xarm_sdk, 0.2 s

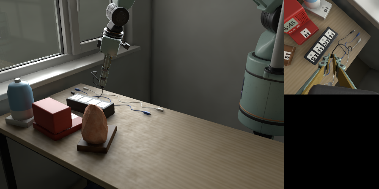R 719 435 144, 25 6 -97, 54 -84 9, 12. Base. Camera -177 1412 643, 51 -76 -40, -83 -56 1
arm.set_servo_cartesian([718.8, 435.0, 144.0, 174.9, -14.3, 33.8])
arm.set_gripper_position(56)
base.move(0.0, 0.0, 0.0)

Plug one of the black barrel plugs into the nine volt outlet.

arm.set_servo_cartesian([750.1, 451.1, 147.3, 175.6, -21.0, 41.1])
arm.set_gripper_position(31)
